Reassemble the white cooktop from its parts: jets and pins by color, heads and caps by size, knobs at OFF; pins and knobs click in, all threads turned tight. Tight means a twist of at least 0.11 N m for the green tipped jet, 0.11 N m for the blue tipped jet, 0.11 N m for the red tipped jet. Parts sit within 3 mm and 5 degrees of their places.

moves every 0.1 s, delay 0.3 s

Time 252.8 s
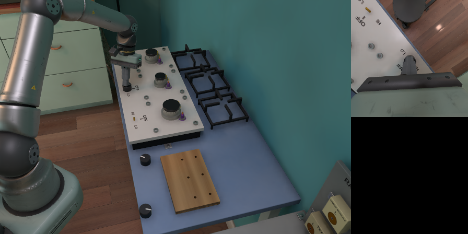C543 R448688498490596473406500534000e409586450

R500512500
R500517500
R500521500
R500521500
R500520500
R500513500
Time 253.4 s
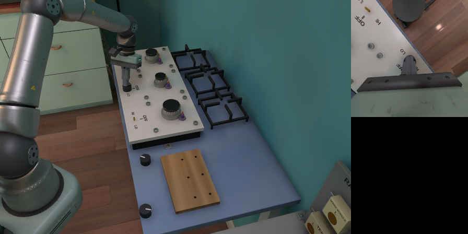C543 R448689498490596473406500534000e410587451

R500505500
R500503500
R501502500
hold
hold
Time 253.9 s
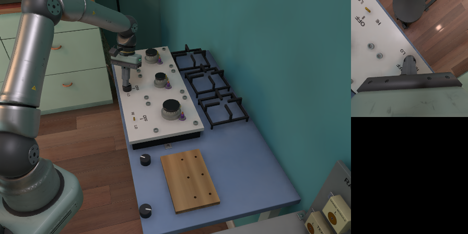C543 R448688498490596472406500534000e410587450

R502500497
R503498491500498499500
R506495483500496499500
R507491476501495500500
R510490468501494500500
R512491461500492500540e498478480
R513493457500490500540e499479479
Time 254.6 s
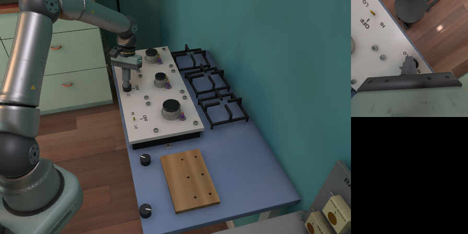C543 R450687493492596472405500530000e410581446

R514495455500490500534
R515498453500490500500
R515500453500490500500
R515501452499490500500
R515501451499490500500
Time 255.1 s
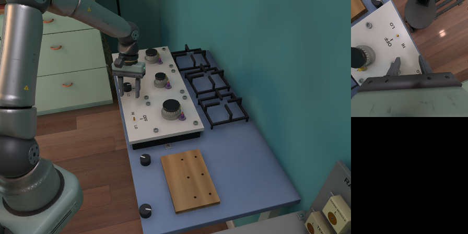C543 R457683470496596472401500513049e410569434

R515501452500490499500
R514503453500490499500
R513507457499491500500
R512512462499492500500
R511518467499493500500
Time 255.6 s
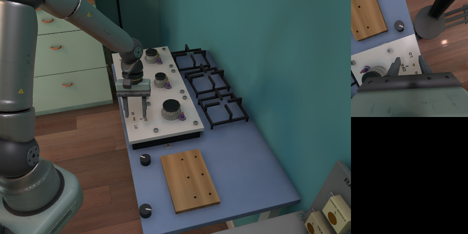C543 R466684440503596472400501491049e414561421

R509523471499494500500
R508527476499495500500
R506526480500496499500
R504520486500497499500
R503512492500498500500
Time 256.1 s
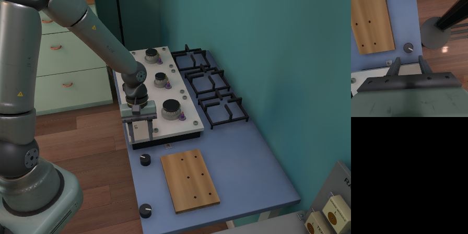C543 R471693423506596472402500479049e421563421

R501506496
hold
hold
hold
R500507501e500506508
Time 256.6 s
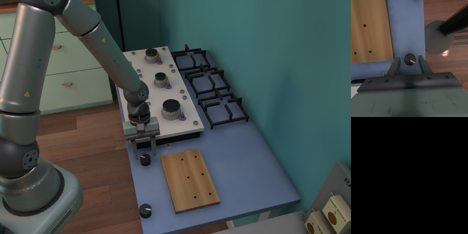C543 R472701418507596472403500475049e425566424

R500514501e504510513
R500515501e507510511
R500512500
R500507500
hold
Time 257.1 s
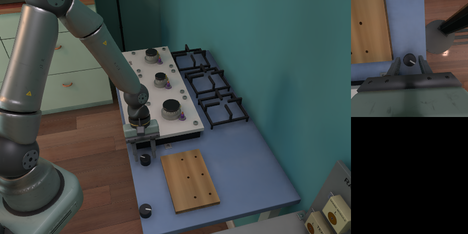C543 R472706418507596472403500476049e427569428

hold
R500500500500500500460
R500500500500500500460
R500500500500500500460
R500500500500500500490
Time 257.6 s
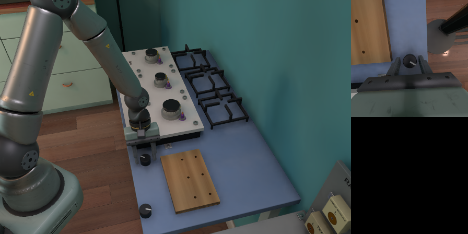C543 R472708418507596472403500475047e428570429

R500500500500500500490
R500500500500500500490
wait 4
R500497500
R499491501
R498477506500503499500
R497464511501506499500
R496458512502507499500
R496458512502507499500
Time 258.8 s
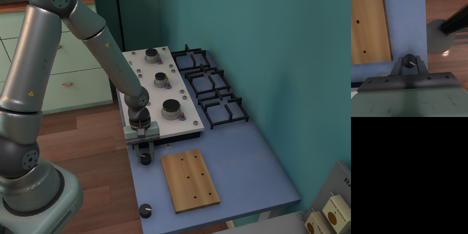C543 R472704419507596472403500476035e425567426

R496460514502508499500
R495464517502509499500
R493472523503513499500
R492480531504517498500
R490489540504522498500
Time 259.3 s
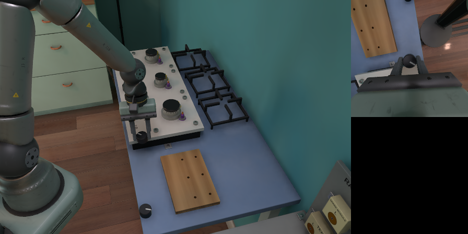C543 R470682426506597475401504491035e413556411

R487498546505526498500
R485504550506528498500
R485505552506529499500
R485506554506530500500e492515528
R485507554506530500500
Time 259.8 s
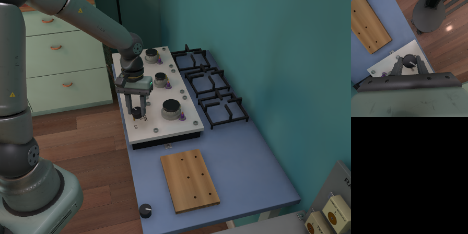C543 R464675447501598481405507531035e409558417

R485507553505530500500
R485506553504530501500
R485506553504530502500
R485506553504531502500
R485506553504531503500
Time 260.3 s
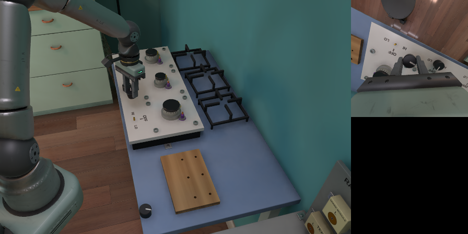C543 R455678480493600493443501582035e405568433

R485506553503530504500
R486506553502530505500
R485506553502530505500
R486506553502530506500e497529523
R486506551502529506500e499531522
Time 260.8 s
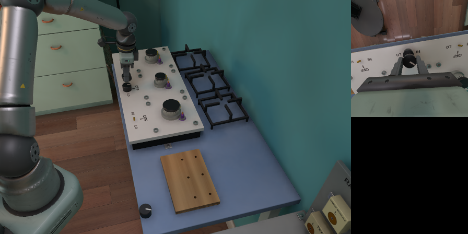C543 R447681507487599504493496600035e403581447

R487507547501526506500e502529518
R489506541501523506500e504527516
R492507535501520506500
R494507527500516505500
R497505518500510503500
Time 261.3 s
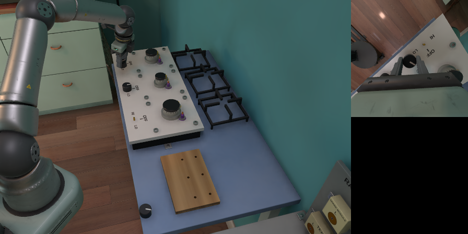C543 R439685535480597514546496589035e402598458

R499503510500506501500
R499501504
hold
hold
hold
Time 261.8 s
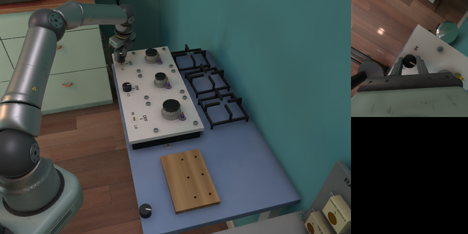C543 R436688546478596519565500576035e404605461

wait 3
R501503500
R501506500
R501507500
R500505500
R501503500
